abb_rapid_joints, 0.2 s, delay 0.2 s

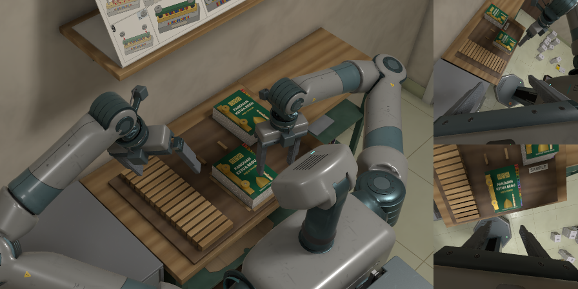R joints 86 56 -69 142 -77 103 104, 389 -257 201, 0 -1 -100, -30 -95 1, 80. L joints 108 42 -65 121 126 -86 41, 416 86 418, -4 -45 -89, -74 -59 33, 128. Torso joints 731. Base. Camera -319 631 1512, 49 -46 -74, -65 -76 5
T_ROB_R: MoveAbsJ [86.0,56.3,-68.8,141.8,-77.4,103.1,104.2], vmax, fine, tool0;
T_ROB_R: g_MoveTo 79.8;
T_ROB_L: MoveAbsJ [108.1,42.1,-65.1,121.1,125.5,-86.1,41.0], vmax, fine, tool0;
T_ROB_L: g_MoveTo 128.0;
Set_torso [731.4];
Set_base [0.0,0.0,0.0];

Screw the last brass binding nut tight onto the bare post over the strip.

Stop;
